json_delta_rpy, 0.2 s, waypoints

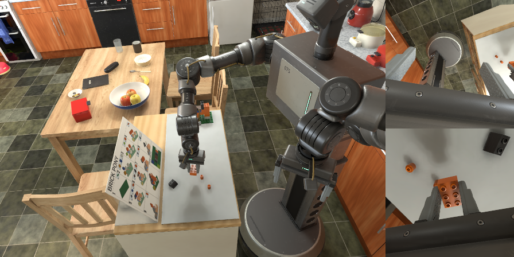R 526 -95 90, 1 0 -100, 87 -49 0, 30. L 351 340 462, 0 0 -100, 64 -77 0, 110. Base. Camera 701 633 1078, -19 -70 -69, -94 33 -8

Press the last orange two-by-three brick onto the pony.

{"right": {"position": {"x": -22.9, "y": -41.0, "z": 25.1}, "rotation": {"roll": -0.3, "pitch": 0.2, "yaw": -8.7}, "grip": 0.01}, "left": {"position": {"x": -0.1, "y": -0.8, "z": 0.3}}}
